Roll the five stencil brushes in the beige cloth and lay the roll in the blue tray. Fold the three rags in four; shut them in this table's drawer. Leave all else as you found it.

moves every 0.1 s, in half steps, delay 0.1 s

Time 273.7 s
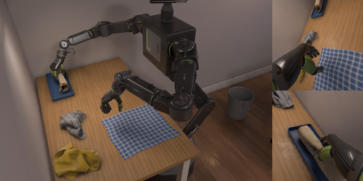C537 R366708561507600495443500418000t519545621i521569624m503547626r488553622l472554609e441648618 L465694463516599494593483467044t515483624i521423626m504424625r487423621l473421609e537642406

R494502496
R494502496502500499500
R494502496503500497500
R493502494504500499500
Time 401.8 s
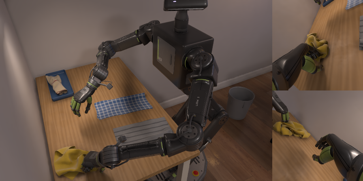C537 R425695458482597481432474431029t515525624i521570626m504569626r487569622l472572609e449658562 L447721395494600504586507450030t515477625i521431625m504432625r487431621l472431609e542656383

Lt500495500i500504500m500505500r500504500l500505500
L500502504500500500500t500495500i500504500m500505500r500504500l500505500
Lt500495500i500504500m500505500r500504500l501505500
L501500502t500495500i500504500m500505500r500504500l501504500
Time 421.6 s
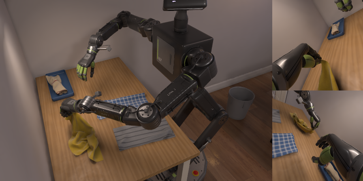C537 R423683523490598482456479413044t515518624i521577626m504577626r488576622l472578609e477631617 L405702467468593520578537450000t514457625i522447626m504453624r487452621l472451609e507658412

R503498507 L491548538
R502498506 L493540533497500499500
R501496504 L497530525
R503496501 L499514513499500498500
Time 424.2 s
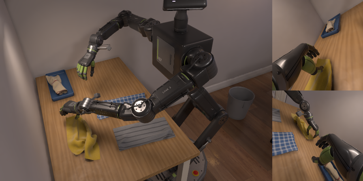C537 R423683525490598481456479413044t515518624i521577626m504577626r488576622l472578609e478630618 L402713478472594518579533449044t515483624i521424625m504424625r488423621l472421609e501661425

L503470501496500495500
L509466494495502493500
L517466483494504491500
L529462463494508491500
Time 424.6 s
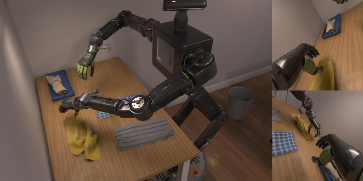C537 R423683525490598481456479413044t515518624i521577626m504577626r488576622l472578609e478630618 L403708477477596515580527447044t515483624i521424625m504424625r488423621l472421609e500656422

L542460447494512491500
L552460430494516491500
L559464425493520492500e531480436
L558470424493520492500e536478439
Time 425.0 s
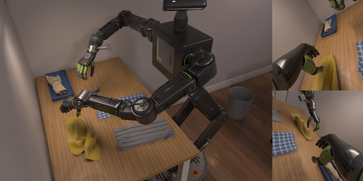C537 R423683525490598481456479413044t515518624i521577626m504577626r488576622l472578609e478630618 L410701467483598513578521440044t515483624i521424625m504424625r488423621l472421609e504653412

L555478427494520491500
L553490428495520493500
L551498428493522494500
L553504428493522494500
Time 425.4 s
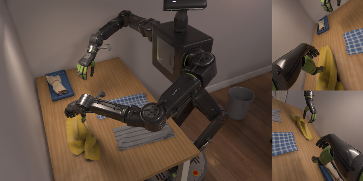C537 R423683525490598481456479413044t515518624i521577626m504577626r488576622l472578609e478630618 L422697451490599509569514429044t515483624i521424625m504424625r488423621l472421609e512650400

L555508427496522495500
L553512426496522495500e532500472
L550512429494522496500e527496476
L544514438494522496500e521496483
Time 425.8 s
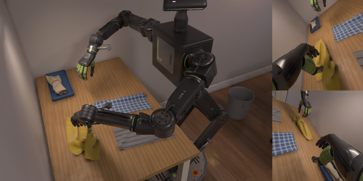C537 R423683525490598481456479413044t515518624i521577626m504577626r488576622l472578609e478630618 L433699435495600506557508418044t515483624i521424625m504424625r488423621l472421609e520651393

L538518449497520497500
L531522458497516497500
L526528466497514497500
L521536472495512498500
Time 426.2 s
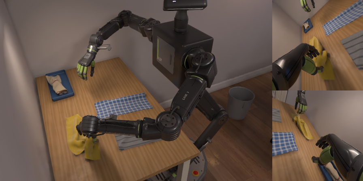C537 R423683525490598481456479413044t515518624i521577626m504577626r488576622l472578609e478630618 L441704423498600503545504411044t515483624i521424625m504424625r488423621l472421609e524651390

L518540476496512500500
L516536481497510499500
L513528489499506498500
L507514495
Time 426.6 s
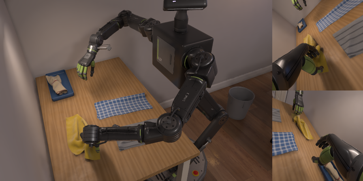C537 R423683525490598482456479413044t515518624i521577626m504577626r488576622l472578609e478630618 L445712418499600501537501407044t515483624i521424625m504424625r488423621l472421609e525654391

hold
hold
L502500499
L500504500500502500500
L498508501500504500500
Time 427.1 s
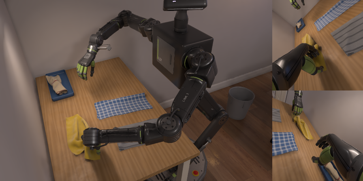C537 R423683525490598481456479413044t515518624i521577626m504577626r488576622l472578609e478630618 L445714417500600500536501407044t515483624i521424625m504424625r488423621l472421609e524655392

L498512501501504502500
L498516501501504502500
L496518501500504500500
L496516501500504500500
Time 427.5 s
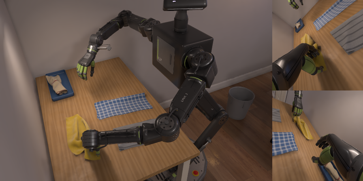C537 R423683525490598481456479413044t515518624i521577626m504577626r488576622l472578609e478630618 L444718418499600501533501406044t515483624i521424625m504424625r488423621l472421609e522656394

L498512501500504500500
L500508500
L500502500498502501500
hold
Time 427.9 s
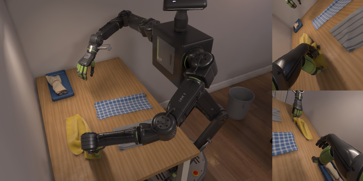C537 R423683525490598481456479413044t515518624i521577626m504577626r488576622l472578609e478630618 L444720418500600501531501405044t515483624i521424625m504424625r488423621l472421609e521657396

hold
hold
L502502499
L502508499
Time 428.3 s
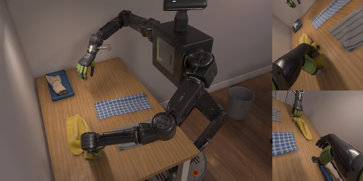C537 R423683525490598481456479413044t515518624i521577626m504577626r488576622l472578609e478630618 L443720418500600500531500405044t515483624i521424625m504424625r488423621l472421609e521657396

L502512499
L502510499
L504512499
hold
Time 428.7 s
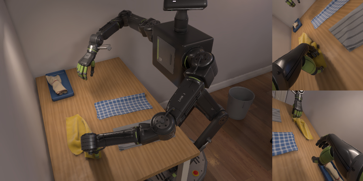C537 R423683525490598481456479413044t515518624i521577626m504577626r488576622l472578609e478630618 L443722418499600500531500405044t516483624i521424625m504424625r488423621l472421609e520658397

L504510499t499499500
L504510499502500499500i500500501
hold
L504508499m500499501
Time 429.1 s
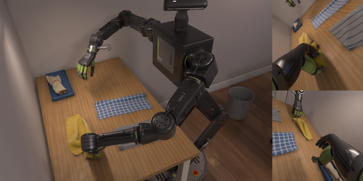C537 R423683525490598481456479413044t515518624i521577626m504577626r488576622l472578609e478630618 L443722418499600500531500405044t516483624i521424626m504424625r488423621l472421609e520658397

hold
Lt498499500
hold
Li500499500
hold
L504506500
L504500500
L505496502t498499500
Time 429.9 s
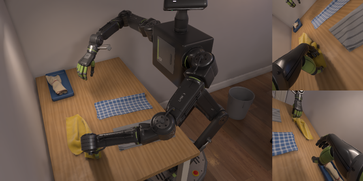C537 R423683525490598481456479413044t515518624i521577626m504577626r488576622l472578609e478630618 L443722418499600501531501405044t515483624i521424626m504424625r488423621l472421609e520658397

L506494504
L507494508t501500500
L507496508
L505498507
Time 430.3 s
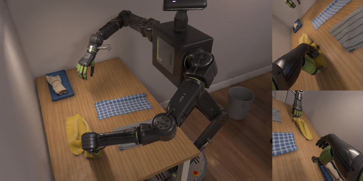C537 R423683525490598481455479413044t515518624i521577626m504577626r488576622l472578609e478630618 L444721419500600501531501405044t514482624i521423626m504423626r488423621l472421609e521658396

Li500501500
hold
hold
hold
L504502499
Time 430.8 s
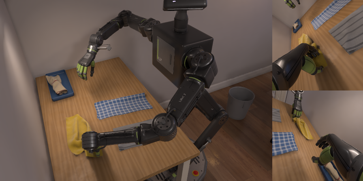C537 R423683525490598481456479413044t515518624i521577626m504577626r488576622l472578609e478630618 L444721420500600501531501405043t515482624i521424626m504423626r488423621l472421609e521658396

L504506499
L502510499
L502514499m500501500
Li500499500
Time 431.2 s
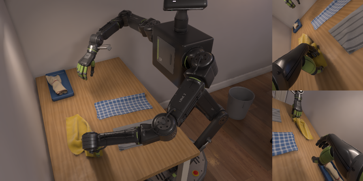C537 R423683525490598481456479413044t515518624i521577626m504577626r488576622l472578609e478630618 L444722420499600501531501405043t515483624i521424626m504424625r488423621l472421609e521658396

L504512499
L504510499
Li500498500m500499500
hold
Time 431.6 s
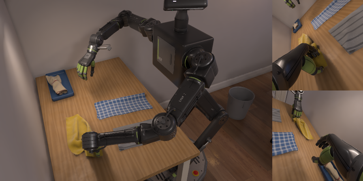C537 R423683525490598481456479413044t515518624i521577626m504577626r488576622l472578609e478630618 L444722420499600501531501405044t515483624i521424625m504424625r488423621l472421609e521658396

hold
L506502498
L506492498m499499500
L504482499498500505500
L504472500496500512500
L508472505496498517500i500501500
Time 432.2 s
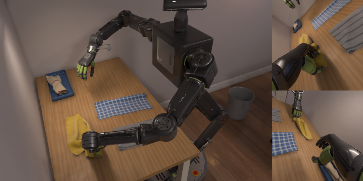C537 R422683525491598482455479413044t515518624i521577626m504577626r488576622l472578609e478630618 L444720420498600500531500405044t515482624i521423626m504423625r488423621l472421609e522658395

L511478506494496517500m501501500
L510488509493494516500
L508496510494496513500
L507500506498498507500
